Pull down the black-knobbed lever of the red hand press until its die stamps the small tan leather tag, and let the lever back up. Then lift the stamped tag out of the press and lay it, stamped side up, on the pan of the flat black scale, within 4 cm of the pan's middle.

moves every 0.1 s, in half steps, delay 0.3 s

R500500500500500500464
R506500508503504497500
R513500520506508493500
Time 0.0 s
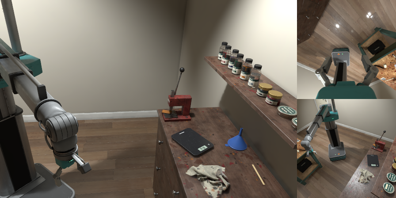C529 R444650387501600501442501419070e426601405

R526498541510514488500
R540496564516522482500
R552492584523526480500
R561488597527530479500
R567484607531530478500
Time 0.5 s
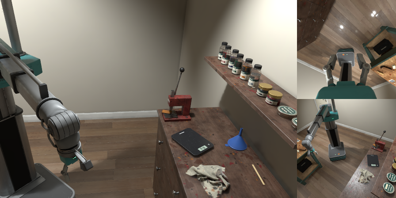C529 R448650394507600506436509424046e427601408

R567480611533526480500
R566478611532524482500
R566476611533522487500
R565474613534518489500
R562472610534516489500
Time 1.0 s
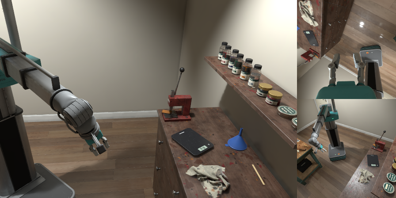C529 R465646421529592527423539449034e431601423

R559470611534514491500
R559468613535512494500
R559468613534510497500
R557468612534508497500
R554466614534506499500
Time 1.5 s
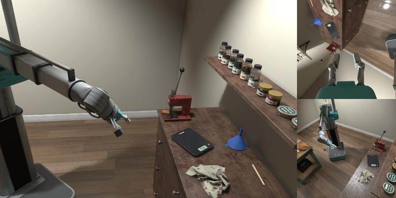C529 R481639451542577548421557477034e440601441

R554464614535506502500
R554464614534504504500
R552464613534502504500
R550462613534500506500
R550462613534500506500
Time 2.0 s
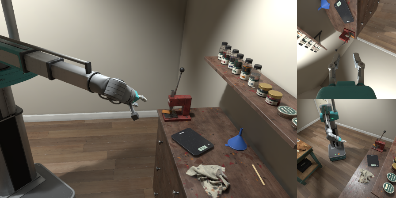C529 R496630482546559566420560502034e451601460

R550462613533498508500
R550462613533496510500
R550462613532496511500
R548462614532496511500
R548460612532494511500
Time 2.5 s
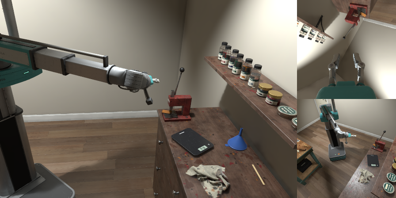C529 R510621513542539582416551518034e465601480

R548460612532492513500
R551462611531492515500
R551462611530490517500
R551460611528490517500
R553460609528490517500
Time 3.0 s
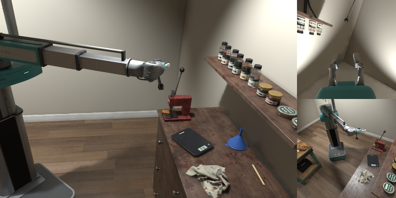C529 R523611544533519593409533526034e481601502

R555460610528488519500
R556460608527486521500
R556462606527486521500
R556462606525486520500
R555464597524488519500
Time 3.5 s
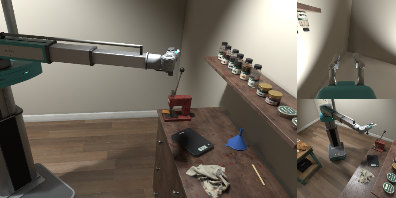C529 R538601574521498598403510521034e500601526

R549470583520490516500
R539476566517490513500
R531480551511492512500
R523486536508494509500
R514492523507498504500
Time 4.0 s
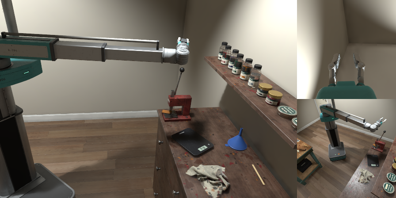C529 R552592600512480597401490510034e520601550

R505496510504498501500
R501498504
hold
hold
hold
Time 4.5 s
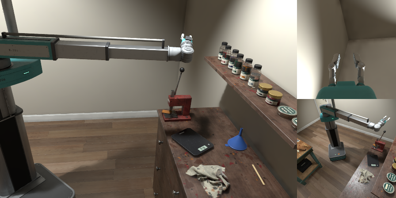C529 R557589607508475596401484504034e527602559

R500502500
R500508500e498510499
R500518500e498520499
R500528500e498530499
R500536500e498536499
R500544500e498540499
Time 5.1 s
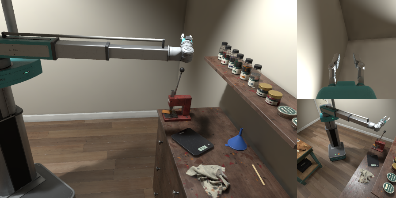C529 R557590607508475596401484504034e527602559

R500552500e498544499
R500556500e499544498
R500554500e498544499
R498552499e498544499
R500550500e498544499
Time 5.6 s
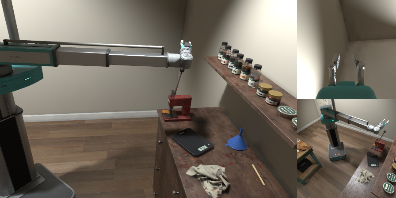C529 R557600607508476597401484504034e528612559

R500548500e498544499
R500550500e498544499
R500552500e498544499
R500550500e498544499
R500550500e498544499
